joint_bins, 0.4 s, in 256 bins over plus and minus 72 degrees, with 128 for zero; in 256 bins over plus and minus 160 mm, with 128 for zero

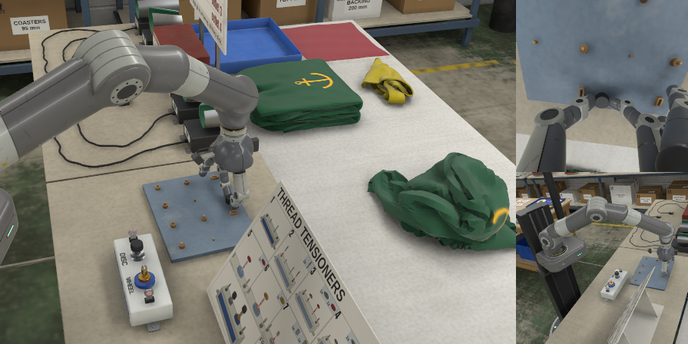R joints -21 58 31 76 -50 64 -75, 570 425 908, 0 0 -100, -45 89 0, 19, tips 0 -22 175, 30 112 167, 0 20 178, -30 113 166. Torso joints 820. Base. Camera 604 -798 1872, 2 81 -59, 100 1 5

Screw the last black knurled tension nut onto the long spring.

139 116 135 147 126 125 118 7 128 128 128 128 120 132 128 128 128 128 120 132 127 128 128 128
